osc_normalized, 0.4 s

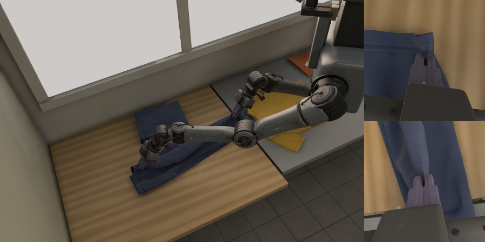R 416 53 104, 41 38 -83, 67 -74 0, 3. L 776 440 69, 48 35 -80, 58 -81 0, 3. Base. Camera 202 1236 1355, 27 -63 -73, -95 -30 -9

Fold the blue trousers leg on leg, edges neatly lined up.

[0.180, -0.166, -0.214, -0.074, 0.080, -0.006, 1.00, 0.039, -0.033, -0.097, 0.047, -0.087, -0.050, 1.00, 0.000, 0.000, 0.000]
